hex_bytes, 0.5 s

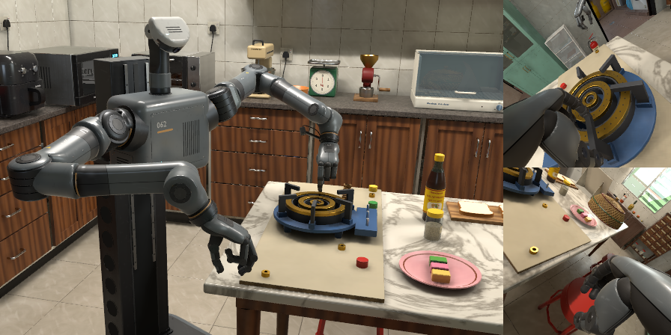R -34 558 1061, 0 100 0, 100 0 8, 30, tips 17 23 123, 26 70 125, 6 70 124, -13 40 66. L 246 561 1661, -1 100 1, 6 0 100, 32, tips 16 -14 124, 26 -79 125, 6 -45 64, -14 -43 57. Base. Camera 681, 1 29 96, 100 -2 0

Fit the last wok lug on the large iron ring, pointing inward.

800800800800800800AE18008008008008008008008008008008008008028047F78008008009E77C799984D81C67B85A800800800800800800800800800
